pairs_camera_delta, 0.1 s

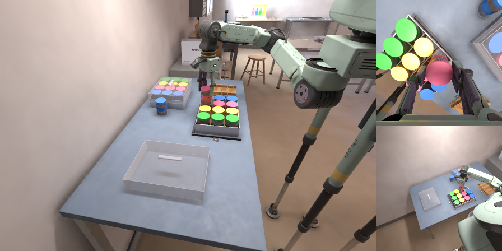R 87 -169 850, 2 81 58, -57 -47 67, 54. Base. Camera 506, -1 -82 -58

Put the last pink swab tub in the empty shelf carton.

position x=+1 y=+20 z=+14 rotation rx=+0.0 ry=+0.0 rz=+0.2 grip=-2 | base forward=+0 left=+0 turn_left=+0.0
